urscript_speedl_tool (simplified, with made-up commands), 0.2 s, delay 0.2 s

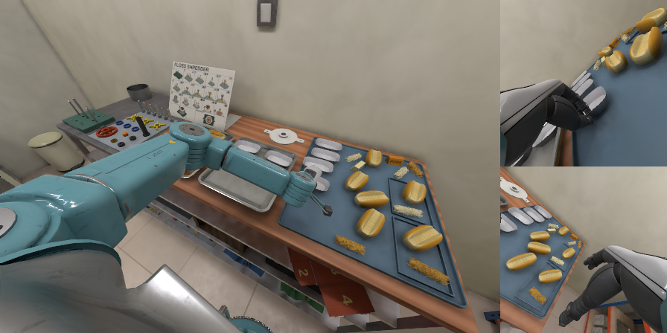R 461 224 97, 0 100 0, 52 0 85, 96, tips 15 -12 123, 21 106 124, 4 106 125. L 214 469 384, 18 94 29, -50 34 -80, 0, tips 15 -40 125, 21 -54 125, 4 -54 125. Base. Head 32 44. Camera 495, 0 69 72, 100 0 0

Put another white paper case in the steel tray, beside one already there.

right: speedl(in_tool([0.000, 0.000, 0.000, 0.00, 0.00, 0.00]), a=5)
right: rq_move(0)
right: set_thumb([0.000, 0.000, 0.000])
right: set_index([0.000, 0.000, 0.000])
right: set_middle([0.000, 0.000, 0.000])
left: speedl(in_tool([-0.122, -0.045, -0.167, 0.04, -0.04, -0.05]), a=5)
left: rq_move(254)
left: set_thumb([0.000, 0.000, 0.000])
left: set_index([0.000, 0.000, 0.000])
left: set_middle([0.000, 0.000, 0.000])
set_base([0.000, 0.000, 0.00])
set_head([0.00, 0.00])
